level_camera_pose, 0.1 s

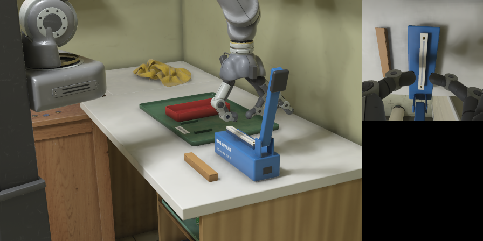R 143 467 1389, 0 100 1, 92 0 39, 23, tips 0 -25 158, 30 124 157, 0 22 160, -30 124 157. Camera 590, -1 32 95, 100 3 0
R536617597500600501592500539023t500500500i500500500m500500500r500500500

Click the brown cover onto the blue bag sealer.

R536617597500600500592500539054t500477517i500486511m500526517r500486511
